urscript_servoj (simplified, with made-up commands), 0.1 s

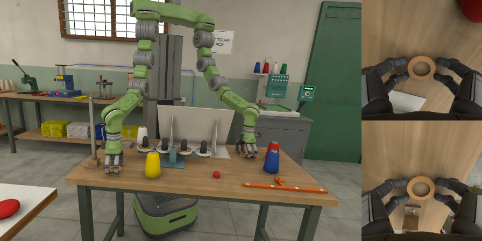R joints 38 16 1 61 152 94 136, 414 -458 1, 0 0 -100, 93 -37 0, 50, tips 19 -33 132, 18 33 133, -18 34 133, -18 -34 133. L joints 5 17 20 34 156 84 -41, 536 234 1, 0 0 -100, 98 -21 0, 52, tips 19 34 133, 18 -34 133, -18 -34 133, -18 34 133. Torso joints 835. Base. Camera 1230 -596 452, -84 48 -25, 48 88 6
right: servoj([0.6631, 0.2833, 0.0178, 1.0665, 2.6523, 1.6337, 2.3727])
right: rq_move(153)
right: set_thumb([0.019, -0.033, 0.132])
right: set_index([0.018, 0.033, 0.133])
right: set_middle([-0.018, 0.034, 0.133])
right: set_ring([-0.018, -0.034, 0.133])
left: servoj([0.0788, 0.2940, 0.3519, 0.5901, 2.7187, 1.4598, -0.7101])
left: rq_move(150)
left: set_thumb([0.019, 0.034, 0.133])
left: set_index([0.018, -0.034, 0.133])
left: set_middle([-0.018, -0.034, 0.133])
left: set_ring([-0.018, 0.034, 0.133])
set_torso([0.835])
set_base([0.000, 0.000, 0.0000])

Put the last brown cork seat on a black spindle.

right: servoj([0.6640, 0.2847, 0.0148, 1.0618, 2.6534, 1.6305, 2.3729])
right: rq_move(170)
right: set_thumb([0.019, -0.029, 0.131])
right: set_index([0.018, 0.029, 0.130])
right: set_middle([-0.018, 0.029, 0.130])
right: set_ring([-0.018, -0.029, 0.130])
left: servoj([0.0783, 0.2902, 0.3528, 0.5921, 2.7165, 1.4584, -0.7084])
left: rq_move(168)
left: set_thumb([0.019, 0.029, 0.131])
left: set_index([0.018, -0.029, 0.130])
left: set_middle([-0.018, -0.029, 0.130])
left: set_ring([-0.018, 0.029, 0.130])
